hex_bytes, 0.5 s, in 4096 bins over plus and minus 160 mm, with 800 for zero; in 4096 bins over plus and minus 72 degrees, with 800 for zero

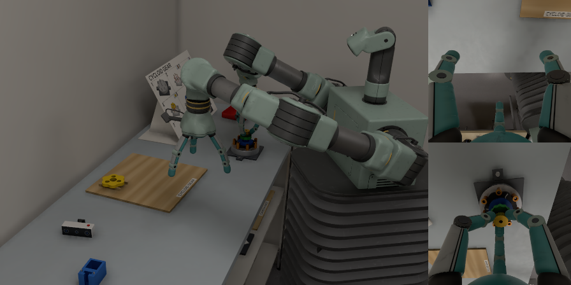R 139 754 1734, 0 100 0, 58 0 -81, 20, tips 0 -17 146, 18 10 147, -15 8 146. L -26 611 1184, 0 100 0, -18 0 98, 142, tips 0 82 147, 71 -41 147, -71 -41 147. Base. Camera 842, 1 42 91, 100 -3 0

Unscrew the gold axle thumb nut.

7FF8017F88027F8307F718008008008008008008008008007FE7FB7FF800800800000800800800800800800800800800800800800
